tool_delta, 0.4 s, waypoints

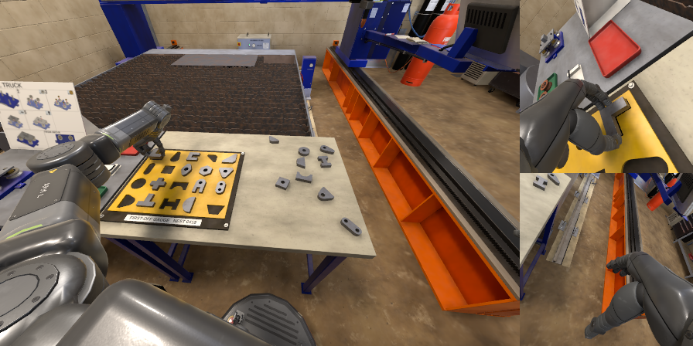R 487 328 86, 0 100 0, 34 0 94, 96, tips 15 -12 123, 21 106 124, 4 106 125, -13 107 122, -28 104 102. L -467 493 584, 0 100 0, 100 0 -8, 49, tips 16 -14 124, 24 -78 125, 7 -78 125, -10 -43 56, -22 -42 51. Base. Head 20 45. Camera 1390, -1 73 68, 100 1 0

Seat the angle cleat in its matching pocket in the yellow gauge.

R500500500500500500500t500500500 L500499504500500500485t501483497i500508499m500509498r500501500l500500500 B500500500
